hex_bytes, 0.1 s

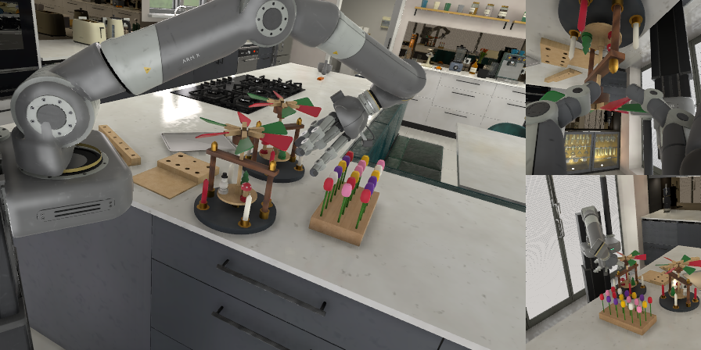R 149 323 891, -72 69 4, -5 0 -100, 31, tips 0 -28 175, 30 119 162, 0 26 178, -30 123 159. Base. Camera 569, 6 43 90, 99 -14 0

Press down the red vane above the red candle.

7FB7F7845800800800CB1800800800800800800800800800800800800800800800
